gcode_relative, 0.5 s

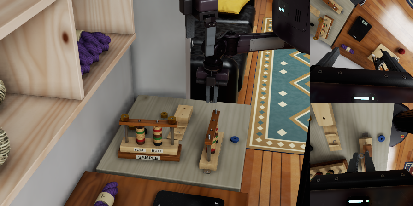R 288 -208 174, 0 0 -100, -85 53 0, 15. L 503 176 586, 0 0 -100, 0 100 0, 110. Base. Camera 902 1121 1014, -25 -83 -50, -95 31 -4

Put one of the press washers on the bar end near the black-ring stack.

T1 G91 G1 X-9.6 Y16.1 Z10.1 A0.0 B0.0 C0.0 S12.8
T2 G91 G1 X0.8 Y-0.1 Z-0.3
